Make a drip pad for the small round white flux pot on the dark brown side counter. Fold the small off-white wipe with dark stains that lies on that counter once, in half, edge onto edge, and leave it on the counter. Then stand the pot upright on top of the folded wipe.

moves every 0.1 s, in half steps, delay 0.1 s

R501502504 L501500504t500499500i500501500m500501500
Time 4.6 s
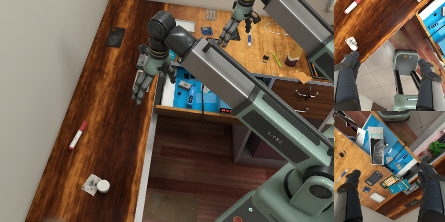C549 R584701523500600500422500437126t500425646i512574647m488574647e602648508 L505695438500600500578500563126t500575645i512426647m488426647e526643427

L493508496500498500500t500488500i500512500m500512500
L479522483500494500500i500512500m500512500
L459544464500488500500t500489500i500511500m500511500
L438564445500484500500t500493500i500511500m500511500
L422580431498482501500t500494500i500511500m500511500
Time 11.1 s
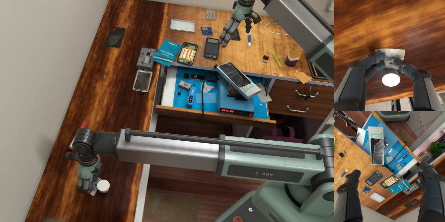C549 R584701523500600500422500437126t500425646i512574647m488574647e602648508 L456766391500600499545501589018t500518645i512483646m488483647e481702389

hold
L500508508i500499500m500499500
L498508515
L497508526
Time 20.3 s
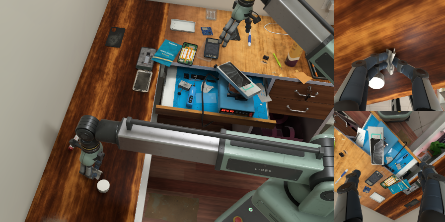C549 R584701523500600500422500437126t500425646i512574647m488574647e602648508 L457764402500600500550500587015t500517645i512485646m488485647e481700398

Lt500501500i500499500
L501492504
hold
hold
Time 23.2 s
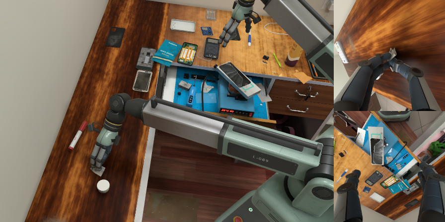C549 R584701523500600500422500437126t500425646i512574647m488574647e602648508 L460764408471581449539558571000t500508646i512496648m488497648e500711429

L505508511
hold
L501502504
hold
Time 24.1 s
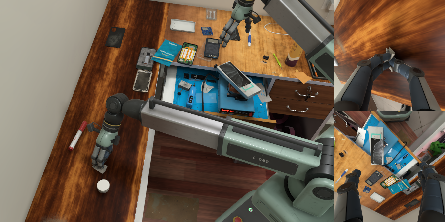C549 R584701523500600500422500437126t500425646i512574647m488574647e602648508 L462765410482593468546537581000t500509645i512493646m488494647e496705422

L504498515554500470500t500512500i500487500m500486500
L504500513545500475500t500506500i500493500m500493500
L503504512536500479500t500502500
L505506509527500484500
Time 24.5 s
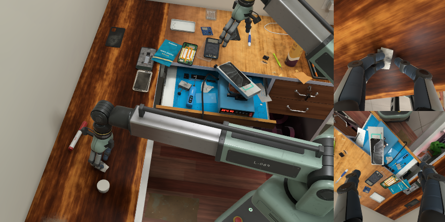C549 R584701523500600500422500437126t500425646i512574647m488574647e602648508 L463765413498600495550505587021t500520645i512482646m488482647e488702410

L504508505520500490500
L501506504514500492500
L501504504
L502502506
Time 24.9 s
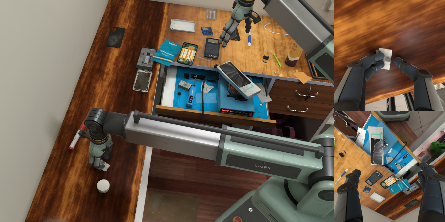C549 R584701523500600500422500437126t500425646i512574647m488574647e602648508 L463766413503600505550494587021t500520645i512482646m488482646e486702405

L502496506500500500500
L501484504496500501500
L501468504493500504500
L501458502491500505500
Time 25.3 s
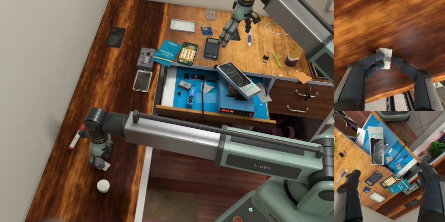C549 R584701523500600500422500437126t500425646i512574647m488574647e602648508 L463764414503600504550495587021t500520645i512482646m488482646e486700406

L501466502
hold
hold
hold
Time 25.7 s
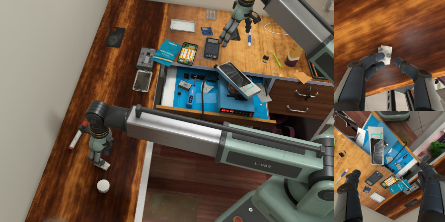C549 R584701523500600500422500437126t500425646i512574647m488574647e602648508 L463759414501600501550498587021t500520645i512482646m488482646e487697407

hold
L501486489t500512500i500487500m500487500
L503476474t500518500i500481500m500481500
L507474444499500502500
L510482418i500491500
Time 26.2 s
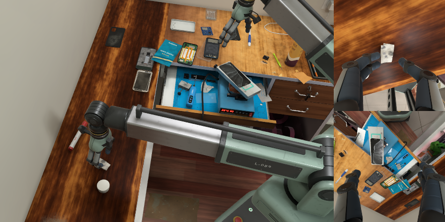C549 R584701523500600500422500437126t500425646i512574647m488574647e602648508 L464756409501600501550499587051t500535646i512466646m488467647e488694404

L513492401
L512498397498500501500
L511500414
L509502435
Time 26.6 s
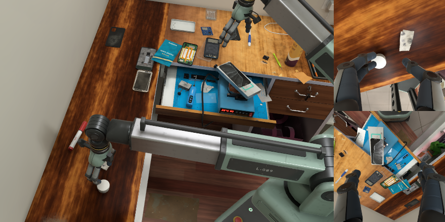C549 R584701523500600500422500437126t500425646i512574647m488574647e602648508 L465755395500600501550499587057t500538645i512464646m488463646e490693393

L506502463498500501500
hold
L501500496
hold
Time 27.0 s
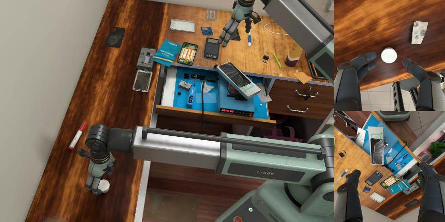C549 R584701523500600500422500437126t500425646i512574647m488574647e602648508 L466756388500600500550500587057t500538645i512463646m488463646e492694386

hold
hold
L501518504t500498500i500502500m500501500
L499536504t500494500i500504500m500504500
L499550504499498498500t500498500i500502500m500502500
